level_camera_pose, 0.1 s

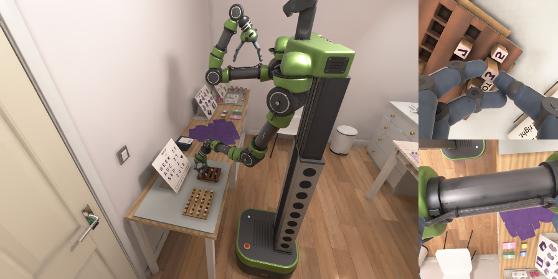R 209 244 1183, 0 100 0, -98 0 22, 126, tips 0 -75 146, 12 74 147, -12 74 147. L -92 966 1042, -2 100 -1, -97 -2 -25, 0, tips 0 13 145, 12 -10 144, -12 11 129. Base. Camera 1831, -2 56 83, 100 3 0
R552561546500600500402500522126t500500500i500500500m500500500 L477741510498600499403498475000t500500500i500500500m500500500 B500500500

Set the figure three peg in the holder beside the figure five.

L477743510498600500403498475000t500493498i500506497m500502500
